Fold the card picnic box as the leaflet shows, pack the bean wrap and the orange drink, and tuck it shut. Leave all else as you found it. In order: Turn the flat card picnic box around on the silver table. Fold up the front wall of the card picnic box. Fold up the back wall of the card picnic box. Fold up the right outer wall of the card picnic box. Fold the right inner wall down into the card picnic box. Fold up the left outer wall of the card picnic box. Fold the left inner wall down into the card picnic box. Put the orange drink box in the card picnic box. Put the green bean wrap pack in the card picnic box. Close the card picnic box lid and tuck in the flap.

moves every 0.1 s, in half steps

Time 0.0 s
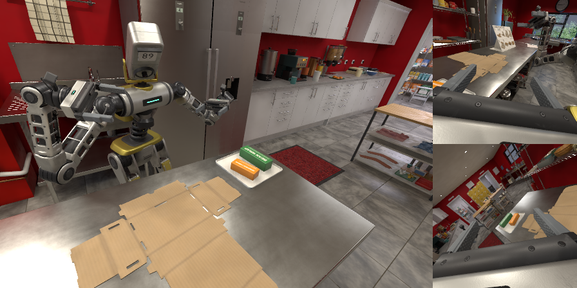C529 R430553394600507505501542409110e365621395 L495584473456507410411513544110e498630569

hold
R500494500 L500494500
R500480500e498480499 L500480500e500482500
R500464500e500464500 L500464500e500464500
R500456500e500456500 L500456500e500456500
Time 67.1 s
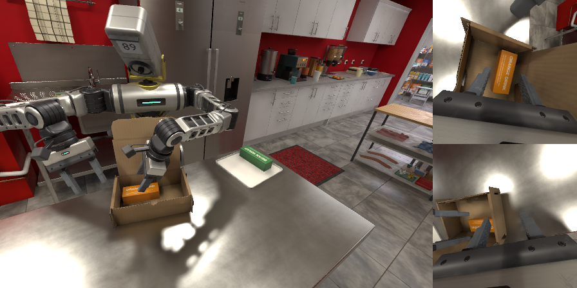C529 R419603358537592487413530462060e333571391 L447607373453588507466474590058e514569428

L595468506490462479500e570452547
L618490518488454475500e586462562
L624496527487450472500e584468573
L621498535489448473500
L618498543489448476500
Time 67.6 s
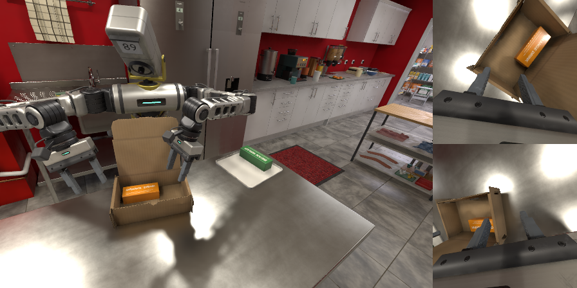C529 R419603358537592487413530462060e333571391 L473602377473595485432493573058e533560445

L616498549489448481500
L612498556491448484500
L606500564493448486500
L602500571493448488500
L599500576491448492500e537502599
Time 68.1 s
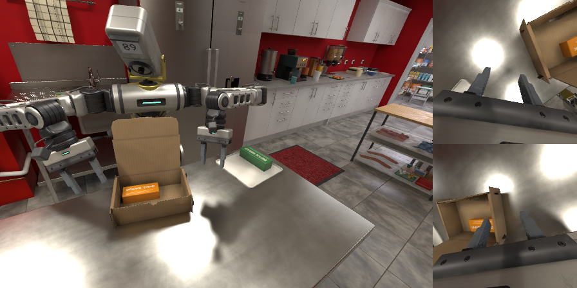C529 R419603358537592487413530462060e333571391 L503602392500595470406510533058e548558469

L595500581492448494500e530508602
L588500585492448497500e524516605
L581500591491450499500e514522608
L579500594492450502500
L574502598492452504500
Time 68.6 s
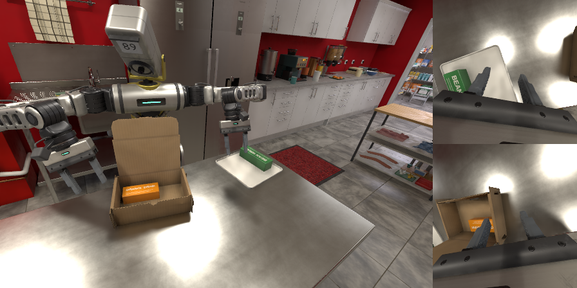C529 R419603358537592487413530462060e333571391 L529602417519592466403513480058e554563498

L570502600491452506500
L565502604491454506500
L563502604490454508500
L561504606491454511500
L545504583492464509500e453540581
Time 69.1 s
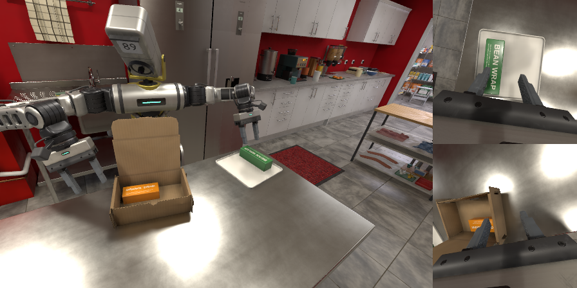C529 R419603358537592487413530462060e333571391 L545602442527590467417504444058e545574531

L521502541
hold
L501500498
hold
hold
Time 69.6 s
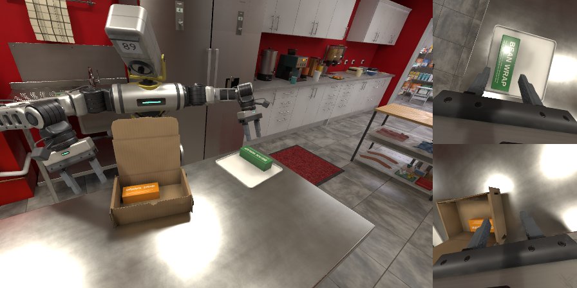C529 R419603358537592487413530462060e333571391 L549603450528590468424500435058e542577536

L501538496500502500515
L501574491500504500500
L501578496
L500562500
L500554500
